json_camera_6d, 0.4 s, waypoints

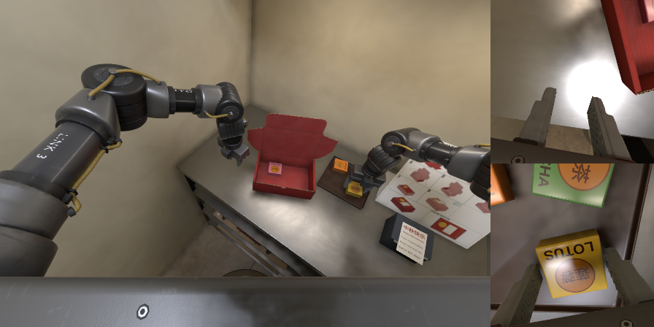R 466 101 806, 0 58 81, 93 30 -21, 66. L -39 -15 738, 2 47 88, 74 59 -33, 34. Base. Head 0 54. Camera 1593, 0 -58 -81
{"right": {"position": [0.466, 0.101, 0.806], "rotation": [0.367, -0.757, 0.540, 0.930, 0.297, -0.214], "gripper": 0.066}, "left": {"position": [-0.039, -0.015, 0.738], "rotation": [0.673, -0.661, 0.332, 0.739, 0.587, -0.330], "gripper": 0.034}, "base": [0.000, 0.000, 0.000], "head": [-0.001, 0.950]}

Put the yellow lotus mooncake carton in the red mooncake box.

{"right": {"position": [0.465, 0.095, 0.796], "rotation": [0.367, -0.757, 0.540, 0.930, 0.298, -0.215], "gripper": 0.051}, "left": {"position": [-0.039, -0.015, 0.738], "rotation": [0.673, -0.661, 0.332, 0.739, 0.587, -0.329], "gripper": 0.034}, "base": [0.000, 0.000, 0.000], "head": [0.002, 0.949]}
